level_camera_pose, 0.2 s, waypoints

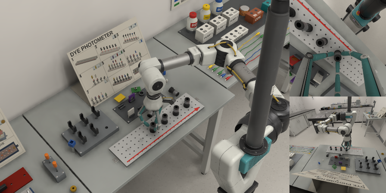R 32 1350 1030, 0 100 -1, -57 0 -82, 30, tips 0 -21 200, 19 10 200, -19 10 199. Base. Camera 1406, 0 75 67, 100 0 0
R508837508500600499443500418030t500500500i500500500m500500500 B500500500

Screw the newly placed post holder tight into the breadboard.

R508838507500600499503499400033t500498500i501501500m499501500
